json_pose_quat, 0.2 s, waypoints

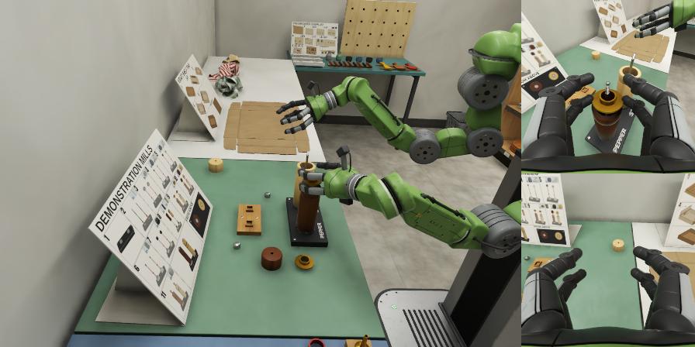R 660 -276 1015, 89 7 -44, 8 -100 0, 71, tips 18 -44 146, 18 43 146, -18 43 147, -18 -43 147. L 611 51 1005, 46 -82 -33, -87 -49 0, 39, tips 18 28 147, 18 -27 147, -18 -30 147, -18 30 147. Base. Camera 787 821 1480, -4 -85 -52, -100 2 5
{"right": {"position": [0.660, -0.276, 1.015], "rotation": [0.021, -0.848, -0.036, -0.529], "gripper": 0.071, "thumb": [0.018, -0.044, 0.146], "index": [0.018, 0.043, 0.146], "middle": [-0.018, 0.043, 0.147], "ring": [-0.018, -0.043, 0.147]}, "left": {"position": [0.611, 0.051, 1.005], "rotation": [0.293, 0.704, -0.412, 0.499], "gripper": 0.039, "thumb": [0.018, 0.028, 0.147], "index": [0.018, -0.027, 0.147], "middle": [-0.018, -0.030, 0.147], "ring": [-0.018, 0.030, 0.147]}, "base": [0.000, 0.000, 0.000]}

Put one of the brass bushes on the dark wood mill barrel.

{"right": {"position": [0.659, -0.276, 1.015], "gripper": 0.072, "index": [0.018, 0.044, 0.146], "middle": [-0.018, 0.044, 0.147], "ring": [-0.018, -0.043, 0.146]}, "left": {"position": [0.612, 0.050, 0.998], "rotation": [0.292, 0.704, -0.413, 0.498], "thumb": [0.018, 0.028, 0.146], "index": [0.018, -0.028, 0.147], "middle": [-0.018, -0.009, 0.141], "ring": [-0.018, 0.010, 0.142]}, "base": [-0.001, 0.000, 0.000]}
